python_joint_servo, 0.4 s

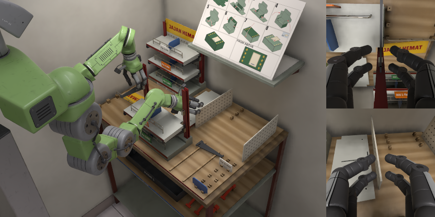R joints -11 3 48 39 123 55 -57, 735 -198 997, 77 -35 -54, -37 -93 9, 15, tips 18 -16 147, 18 15 146, -18 16 147, -18 -16 147. L joints -15 21 63 27 129 135 42, 619 58 1102, 9 -1 -100, 22 97 1, 31, tips 19 24 147, 18 -23 147, -18 -23 146, -18 23 146. Torso joints 828. Base. Camera -357 -872 2062, 60 48 -64, 58 -81 -6
right.servo_j([-0.192, 0.050, 0.843, 0.682, 2.143, 0.954, -0.999])
right.gripper.move(0.015)
right.move_thumb(0.018, -0.016, 0.147)
right.move_index(0.018, 0.015, 0.146)
right.move_middle(-0.018, 0.016, 0.147)
right.move_ring(-0.018, -0.016, 0.147)
left.servo_j([-0.260, 0.369, 1.103, 0.472, 2.253, 2.350, 0.727])
left.gripper.move(0.031)
left.move_thumb(0.019, 0.024, 0.147)
left.move_index(0.018, -0.023, 0.147)
left.move_middle(-0.018, -0.023, 0.146)
left.move_ring(-0.018, 0.023, 0.146)
torso.move(0.828)
base.move(0.000, 0.000, 0.000)

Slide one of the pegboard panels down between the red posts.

right.servo_j([-0.185, 0.081, 0.813, 0.663, 2.143, 0.930, -0.982])
right.move_thumb(0.018, -0.016, 0.146)
right.move_index(0.018, 0.016, 0.146)
right.move_middle(-0.018, 0.016, 0.146)
right.move_ring(-0.018, -0.016, 0.146)
left.servo_j([-0.259, 0.375, 1.098, 0.470, 2.254, 2.348, 0.727])
left.move_index(0.018, -0.024, 0.146)
left.move_ring(-0.018, 0.024, 0.146)
